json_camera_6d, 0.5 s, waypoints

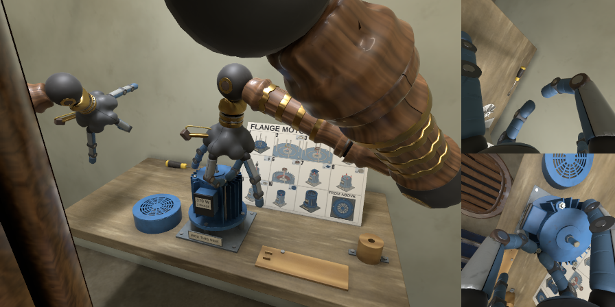R -16 79 781, -9 85 52, 63 -35 69, 12, tips 0 -16 163, 116 0 177, 0 16 162, -117 0 177. L -397 -102 976, 6 21 98, -90 -41 14, 24, tips 0 22 163, 144 0 160, 0 -22 163, -146 0 157. Base. Camera 569, -2 -92 -39
{"right": {"position": [-0.016, 0.079, 0.781], "rotation": [-0.768, -0.390, 0.508, 0.634, -0.352, 0.689], "gripper": 0.012, "thumb": [0.000, -0.016, 0.163], "index": [0.116, 0.000, 0.177], "middle": [0.000, 0.016, 0.162], "ring": [-0.117, 0.000, 0.177]}, "left": {"position": [-0.397, -0.102, 0.976], "rotation": [-0.433, 0.887, -0.161, -0.899, -0.414, 0.141], "gripper": 0.024, "thumb": [0.000, 0.022, 0.163], "index": [0.144, 0.000, 0.160], "middle": [0.000, -0.022, 0.163], "ring": [-0.146, 0.000, 0.157]}, "base": [0.000, 0.000, 0.000]}

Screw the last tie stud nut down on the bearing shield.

{"right": {"position": [-0.017, 0.079, 0.782], "rotation": [-0.906, 0.195, -0.376, -0.423, -0.413, 0.806], "gripper": 0.014, "thumb": [0.000, -0.018, 0.163], "index": [0.143, 0.000, 0.159], "middle": [0.000, 0.017, 0.162], "ring": [-0.144, 0.000, 0.159]}, "left": {"position": [-0.397, -0.101, 0.977], "rotation": [-0.433, 0.887, -0.162, -0.899, -0.414, 0.141], "gripper": 0.025, "thumb": [0.000, 0.022, 0.163], "index": [0.146, 0.000, 0.157], "middle": [-0.001, -0.022, 0.163], "ring": [-0.146, 0.000, 0.157]}, "base": [0.000, 0.000, 0.000]}
